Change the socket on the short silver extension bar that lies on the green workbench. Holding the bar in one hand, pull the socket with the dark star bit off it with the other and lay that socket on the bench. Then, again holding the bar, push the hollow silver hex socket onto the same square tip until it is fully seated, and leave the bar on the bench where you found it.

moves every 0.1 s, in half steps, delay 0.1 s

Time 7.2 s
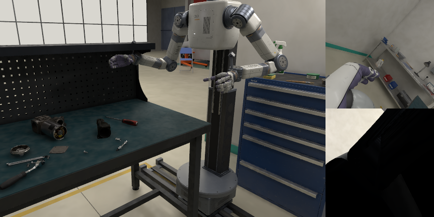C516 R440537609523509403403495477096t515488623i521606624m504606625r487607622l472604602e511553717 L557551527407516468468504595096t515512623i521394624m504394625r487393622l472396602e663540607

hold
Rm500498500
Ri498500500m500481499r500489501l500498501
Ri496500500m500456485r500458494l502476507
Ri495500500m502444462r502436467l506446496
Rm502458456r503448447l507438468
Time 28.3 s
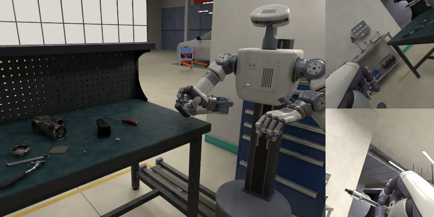C516 R518563487416526452463408514000t517538606i519553608m507545563r490543556l478542551e533597580 L588585446455588483582548532011t517472606i518435608m506456574r490460566l479461560e691605481

R541472489492490527500
R529480492495492519500
R521486493497494512500
R510492498499496507500
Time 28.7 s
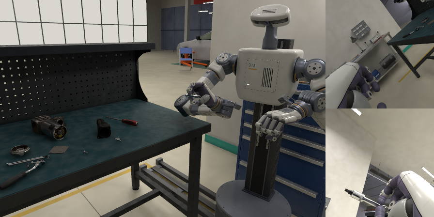C516 R526556485417509445479404516000t517538606i519553608m507545563r490543556l478542551e532595579 L588585446455588483582548532011t517472606i518435608m506456574r490460566l479461560e691605481

hold
R500500500
hold
hold
hold
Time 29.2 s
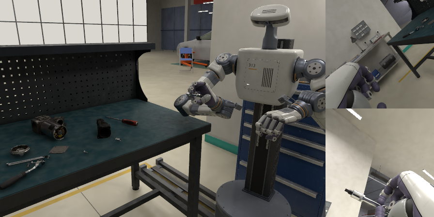C516 R527556484417507444481403517000t517538606i519553608m507545563r490543556l478542551e531595579 L588585446455588483582548532011t517472606i518435608m506456574r490460566l479461560e691605481

B500498497
B498491488
B496481474
B496471459
B496462447
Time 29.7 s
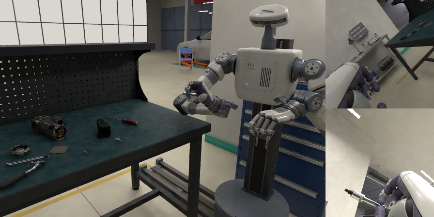C516 R521556491415507447482403517000t517538606i519553608m507545563r490543556l478542551e529595586 L581585451454588485583548529011t517472606i518435608m506456574r490460566l479461560e685605482

B496454438
B497448431
B500446428
B503447428
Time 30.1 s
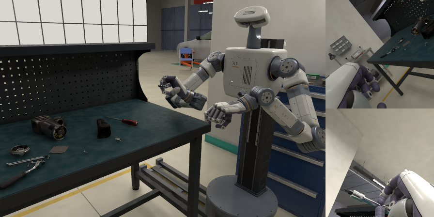C516 R493556530407507464485403520000t517538606i519553608m507545563r490543556l478542551e518595622 L544585479452588493587548513011t517472606i518435608m506456574r490460566l479461560e652605491

Rt504514493i503486490 B505450432
B508456438
B509464448
B507472459
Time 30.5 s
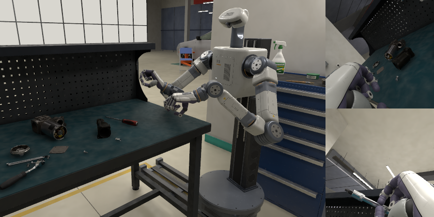C516 R466556578402507483489403523000t517538606i519553608m507545563r490543556l478542551e510595661 L506585517452588503588548494011t517472606i518435608m506456574r490460566l479461560e615605505

B505481473
B503492487
hold
R503498492500502500500
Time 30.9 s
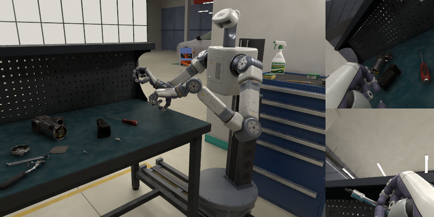C516 R457556599401507492491403524000t517538606i519553608m507545563r490543556l478542551e508595678 L491585535453588507587548486011t517472606i518435608m506456574r490460566l479461560e598605513

hold
hold
hold
hold
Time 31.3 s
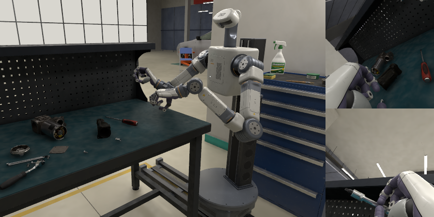C516 R458556597400507493491403524000t517538606i519553608m507545563r490543556l478542551e509595676 L492585534452588507587548487011t517472606i518435608m506456574r490460566l479461560e599605513

hold
R500500500
hold
hold
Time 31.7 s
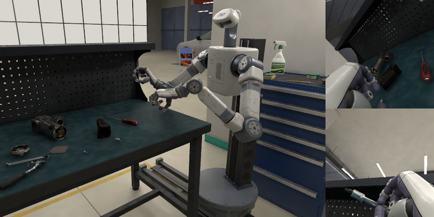C516 R458556597400507493491403524000t517538606i519553608m507545563r490543556l478542551e509595676 L492585534452588507587548487011t517472606i518435608m506456574r490460566l479461560e599605513

L490486513503502497500
L480468530505506491500
L467446549507510486500
L457434562507510482500
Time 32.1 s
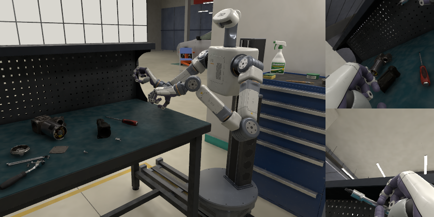C516 R458556597400507493491403524000t517538606i519553608m507545563r490543556l478542551e509595677 L490582537455589510588546486011t517472606i518435608m506456574r490460566l479461560e593603512

L455428567503506481500
L454424570496504480500
L457428571488498481500
L455426574482492484500
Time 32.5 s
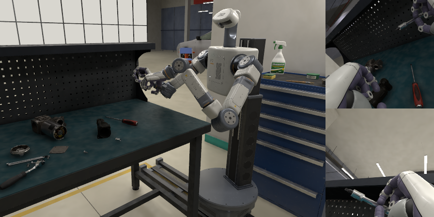C516 R458556597400507493491403524000t517538606i519553608m507545563r490543556l478542551e509595677 L481567551469594514592533482011t517472606i518435608m506456574r490460566l479461560e568591514

L455428574477486488500
L457430573475482491500e408396548
L462436569473478494500e425384539
L465444565473476498500e443380533
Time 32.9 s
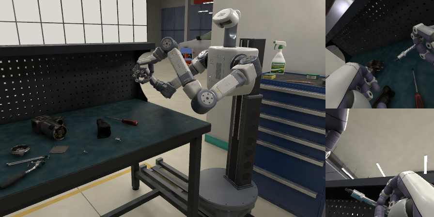C516 R458556598400507493491403524000t517538606i519553608m507545563r490543556l478542551e509595676 L472552566478598496597521486011t517472606i518435608m506456574r490460566l479461560e545571524

L470462563477478501500e458392533
L478482564484482503500e469414535
L485504556492490501500e481446528
L492518543e490472517
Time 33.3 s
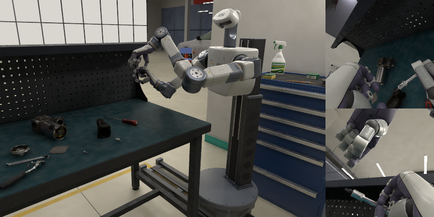C516 R458556598400507493491403524000t517538606i519553608m507545563r490543556l478542551e509595676 L465544579481595476598519499011t517472606i518435608m506456574r490460566l479461560e535548531

L497520528e496482506
L499514518e500490500
L499506509
L501502506
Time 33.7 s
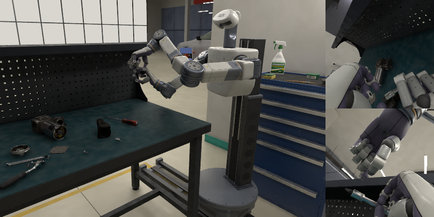C516 R458556597400507493491403524000t517538606i519553608m507545563r490543556l478542551e508595676 L464547586482595475598519500011t517472606i518435608m506456574r490460566l479461560e534543533

hold
hold
hold
hold
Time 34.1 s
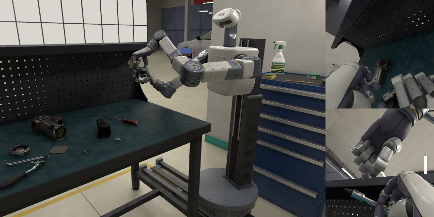C516 R458556597400507493491403524000t517538606i519553608m507545563r490543556l478542551e509594677 L464547586482595475598519500011t517472606i518435608m506456574r490460566l479461560e534543533

R502498499 L501500497
L500500496
R501498497
hold
hold
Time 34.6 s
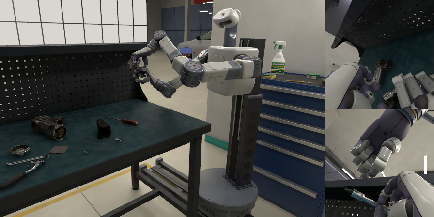C516 R458555597400507493491403524000t517538606i519553608m507545563r490543556l478542551e509594676 L464547586482595475598519500011t517472606i518435608m506456574r490460566l479461560e534543533

hold
L496504500502502499500e502498495
L491510499504504500500e504498489
R500500500 L487518499509504501500e506496484
L484524498513506499500e509506481
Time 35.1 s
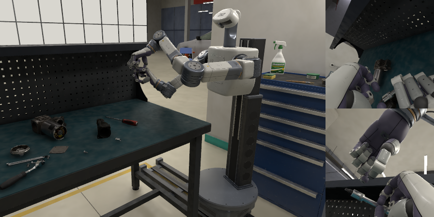C516 R458555597400507493491403524000t517538606i519553608m507545563r490543556l478542551e508595676 L463549586481596478598519499011t517472606i518435608m506456574r490460566l479461560e535543531

L486524497510506498500e506516489
L490522498
L493518499
L495514498
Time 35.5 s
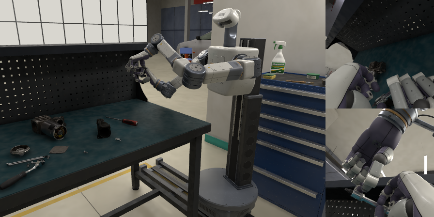C516 R458556597400507493491403524000t517538606i519553608m507545563r490543556l478542551e509595676 L460554586481597484598518497011t517472606i518435608m506456574r490460566l479461560e536546529

L499510498503500501500
L499506498
L499502498500500500500
hold
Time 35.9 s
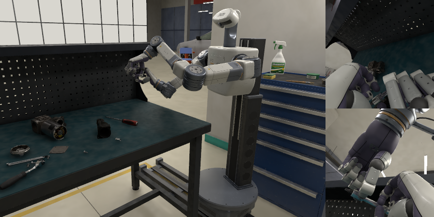C516 R458555597400507493491403524000t517538606i519553608m507545563r490543556l478542551e509595676 L460556586481597485598519497011t517472606i518435608m506456574r490460566l479461560e536547529

L501500502
hold
Lt500495500i500505500
hold
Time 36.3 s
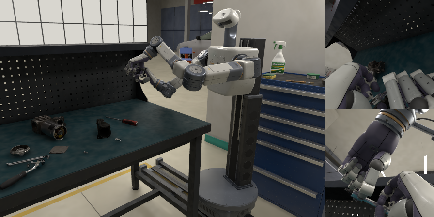C516 R458555597400507493491403524000t517538606i519553608m507545563r490543556l478542551e509595676 L460556585481597484598518497011t517471606i518435608m506456574r490460566l479461560e536547529

Li500505500
Li501505500
Lt500499500i501505500
Lt500498500i501505500
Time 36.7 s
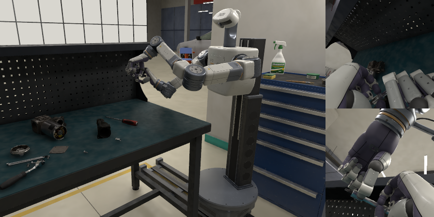C516 R458556597400507493491403524000t517538606i519553608m507545563r490543556l478542551e509595676 L460556586481597484598519497003t517467606i518441608m506456574r490460566l479461560e536547529

Rt504514493i503485489 Lt501497498i501505497r500500499l500500499
Lt502486491i503514490m500500497r500500497l500500498
Lt504476484i505522482l501500497
Lt504475483i506523482m500500497r500500497
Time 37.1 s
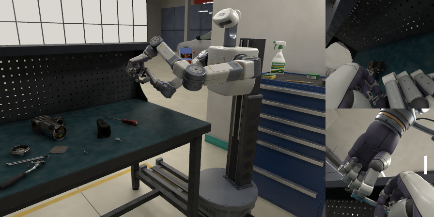C516 R458556597400507493491403524000t518538606i519553608m507545563r490543556l478542551e509595676 L460556585481597484598519497000t518465605i519444607m506456573r490460564l478461558e536547529

Lt504474482i506524481m500500497r500500497l501499497
Lm500500497r500500497
Lt504474481m500500497r500500497l500500498
Li506525480m500500497r500500497l500500498
hold
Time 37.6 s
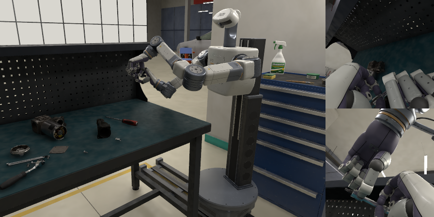C516 R458556597400507493491403524000t518538606i519553608m507545563r490543556l478542551e509595676 L460556585481597484598519497000t518464606i519444608m506456568r490460560l479460554e536547529

L500502500m500500497r500499497l500499498
hold
Lm500500497l500499498
Lm500499498r499499499
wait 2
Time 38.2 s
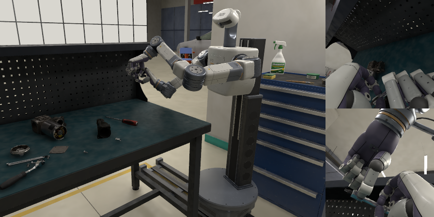C516 R458556597400507493491403524000t518538606i519553608m507545563r490543556l478542551e509595676 L460556585481597484598519497000t518464606i519444608m506456563r490459557l478459551e536547529

Lr500498499
hold
L501502502
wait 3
L498500496
L499500492
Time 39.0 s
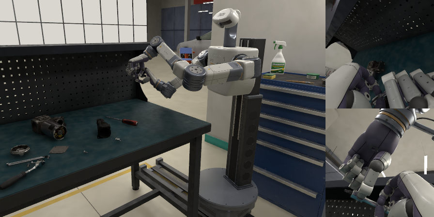C516 R458556597400507493491403524000t518538606i519553608m507545563r490543556l478542551e509595676 L460556586481597484598519497000t518464606i519444608m506455563r490457556l478459551e536547529

L500498485
L500498480
L499498478
L498498475
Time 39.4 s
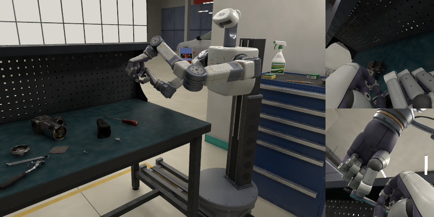C516 R458555596401507493491403524000t519537606i519553608m507545563r490543556l478542551e509595676 L460556584481597485598519496000t519464606i519444608m506455563r490457556l478459551e537547528

L497498473
L498498470
L500498480t500477483i506524481m500500499
L499496483t499480487i505521485m500499498r500499499l500499499
